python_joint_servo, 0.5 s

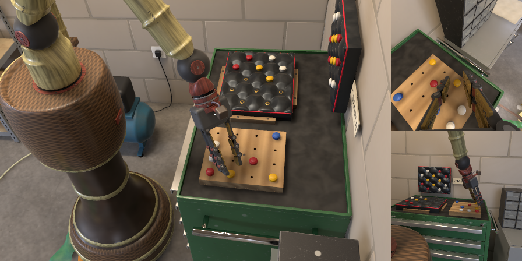R joints 19 23 23 98 -56 17 -99, 652 -283 58, 33 -37 -87, -75 -66 0, 36. Torso joints 334. Camera 770 -910 899, -20 64 -74, 98 18 -11
arm.servo_j([0.329, 0.403, 0.398, 1.707, -0.975, 0.300, -1.721])
arm.gripper.move(0.036)
torso.move(0.334)

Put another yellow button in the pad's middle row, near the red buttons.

arm.servo_j([0.326, 0.402, 0.484, 1.662, -1.089, 0.280, -1.600])
